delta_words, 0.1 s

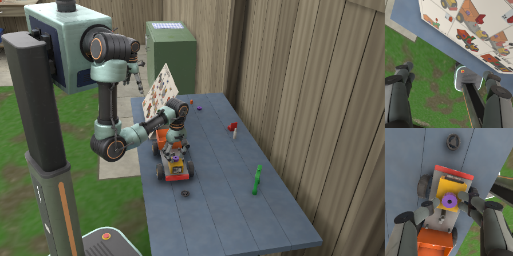R -37 859 1211, 0 100 1, -87 0 -50, 34, tips 0 -26 146, 12 25 146, -12 25 146. L -297 788 1769, 0 100 0, 67 0 -74, 126, tips 0 75 145, 12 -74 147, -12 -74 147. Base. Camera 1778, 2 51 86, 100 -4 0

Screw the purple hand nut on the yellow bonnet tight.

R down 1 cw 1 close 6t500506500i500495500m500495500 L right 0 tipaway 0 B500500500
